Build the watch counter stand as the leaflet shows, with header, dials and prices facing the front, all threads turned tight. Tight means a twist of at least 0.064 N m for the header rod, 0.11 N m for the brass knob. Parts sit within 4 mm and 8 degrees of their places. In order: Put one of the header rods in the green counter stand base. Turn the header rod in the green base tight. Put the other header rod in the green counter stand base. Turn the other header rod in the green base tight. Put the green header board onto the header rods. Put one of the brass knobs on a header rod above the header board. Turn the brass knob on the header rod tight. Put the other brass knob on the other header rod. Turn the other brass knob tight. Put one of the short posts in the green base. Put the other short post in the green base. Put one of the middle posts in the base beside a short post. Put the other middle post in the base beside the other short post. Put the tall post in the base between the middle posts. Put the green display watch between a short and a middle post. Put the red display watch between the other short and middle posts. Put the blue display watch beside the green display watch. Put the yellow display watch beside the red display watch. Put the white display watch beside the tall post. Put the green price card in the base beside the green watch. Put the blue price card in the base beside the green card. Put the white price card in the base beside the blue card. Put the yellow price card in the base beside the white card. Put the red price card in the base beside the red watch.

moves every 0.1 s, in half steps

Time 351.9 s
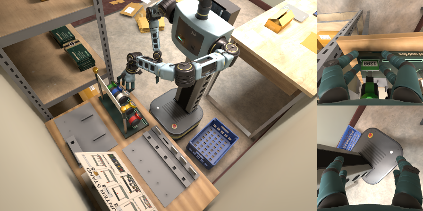C558 R542829518534579449411545511112t519434631i519566631m481566631r481434631e511718579 L470747431470593479559500419050t519532631i519467631m481470631r481530631e546672401

Lm500497500
hold
hold
L504498501
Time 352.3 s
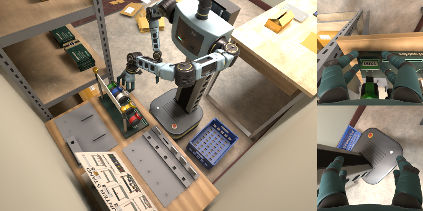C558 R542829518534579449411545511112t519434631i519566631m481566631r481434631e511718579 L470747431470593479559500419050t519532631i519467631m481468631r481532631e546672401

L508498502e497492503
L511498505
L516496508
L522490512
